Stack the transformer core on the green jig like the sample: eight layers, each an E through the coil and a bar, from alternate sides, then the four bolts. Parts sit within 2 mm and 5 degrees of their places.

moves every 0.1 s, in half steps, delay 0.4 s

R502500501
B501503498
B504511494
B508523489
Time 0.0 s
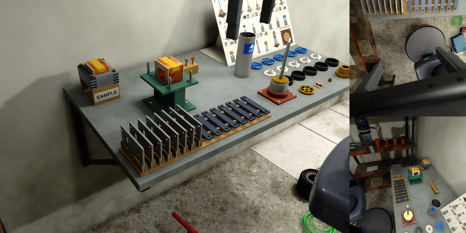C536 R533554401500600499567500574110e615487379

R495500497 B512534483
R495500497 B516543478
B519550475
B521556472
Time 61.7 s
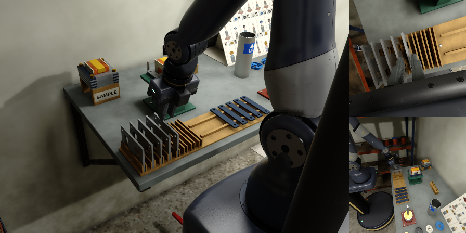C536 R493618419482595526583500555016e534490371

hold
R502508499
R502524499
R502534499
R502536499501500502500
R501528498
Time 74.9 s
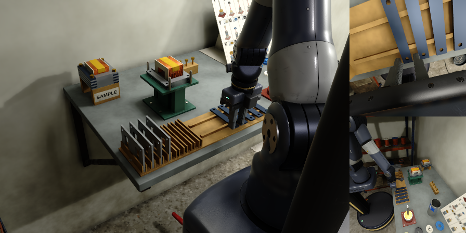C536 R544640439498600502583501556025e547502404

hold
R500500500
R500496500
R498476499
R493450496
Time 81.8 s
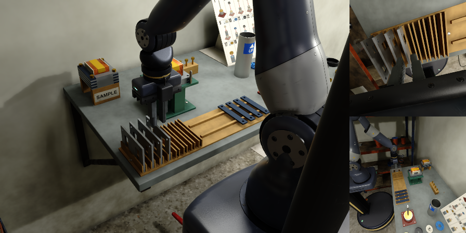C536 R488622416500600499583500556016e524495380

R502500499498500501484
hold
hold
hold
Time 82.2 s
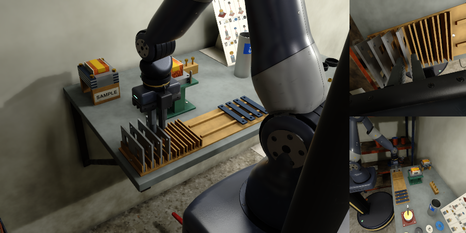C536 R488626416500600500583500556016e521497383

hold
hold
R502496499
R502484499
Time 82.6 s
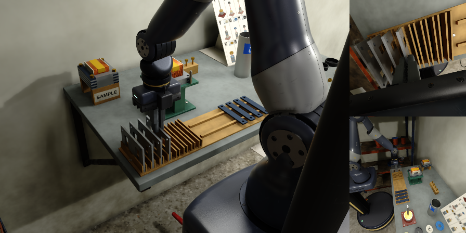C536 R488626416500600499583501556005e521497383

R502468499
R502446499
R502432501502500499500
R509438508509500489500
R513454517516500475500
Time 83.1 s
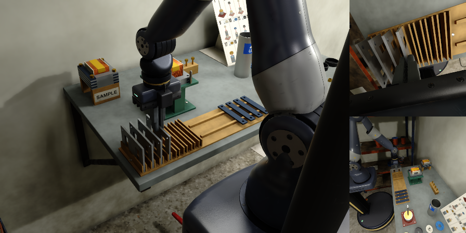C536 R488624416500600499583501556005e522497382

R512460521520498469500
R513462523522498469500
R511466524521500471500
R503470526521500471500
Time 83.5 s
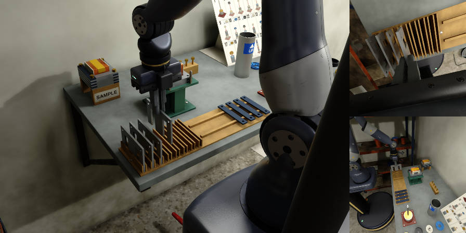C536 R489612417506600503583493556005e528492375

R496478528520498469500
R491484532520498469500
R487488535521500471500
R483492534521500471500
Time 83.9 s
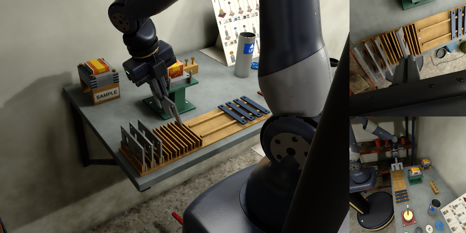C536 R491605422529594518578466553005e526493373

R481494535523500470500
R481494535523500470500
R481492535521500471500
R482492537520500469500
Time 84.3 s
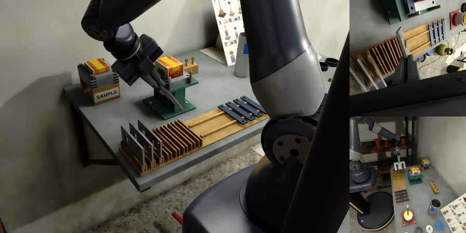C536 R488602429549581532567442547005e516497376

R481492535520500469500
R481494535521498471500
R482500537521498471500
R482506539523500470500
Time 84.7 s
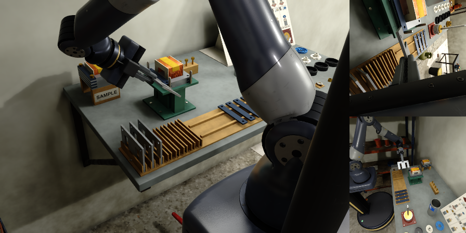C536 R484601437565562543551422536005e503505380

R483514540522500469500
R483520540520500469500
R483522542520498469500
R484520538519498474500
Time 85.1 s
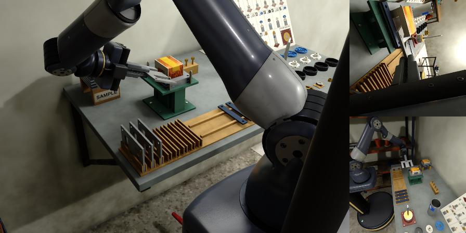C536 R479601445576539552531408523005e491517385

R488516529517500478500
R494510521512500484500
R499504511
hold
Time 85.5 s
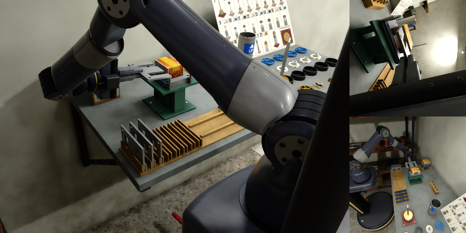C536 R475605454582512556509401508005e480535392

hold
R506500500501500498500
R509508504501502498500
R509526504
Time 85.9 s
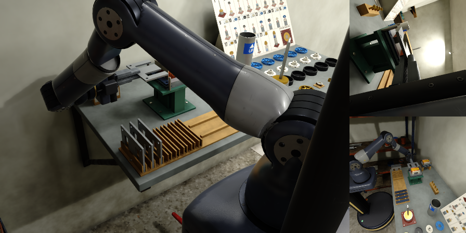C536 R473608458583501556500400502005e476546396

R507538502
R512526505502500499500
R517506510
R525498514
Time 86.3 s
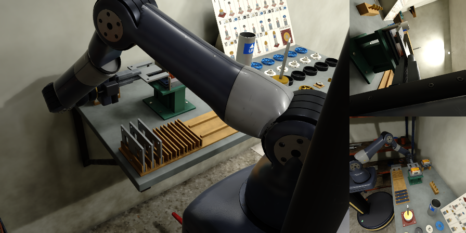C536 R474609459583500556499400501005e476547396

R528498517
R531498520
R533496520
R527498515
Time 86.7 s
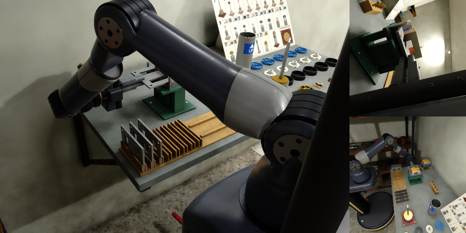C536 R476614460583499556499400501005e476551398

R517500510
R510500505
hold
hold
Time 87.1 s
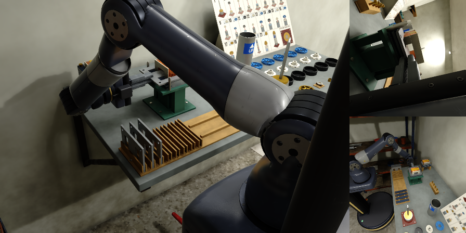C536 R483614465583500556499400501005e479548401

hold
R502498499500500500510
R502498499500500500508
hold
hold
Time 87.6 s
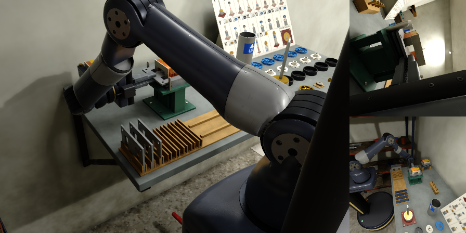C536 R484615466583500556499400501005e479548402

R496498495
R483498486
R481494485
R491484490498498501500
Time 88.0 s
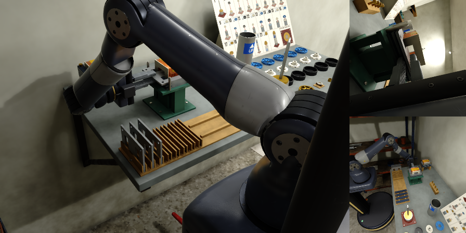C536 R484614466583500556499400501013e479548402

R507482502499498502500
R522490512
R528498517
R522498512
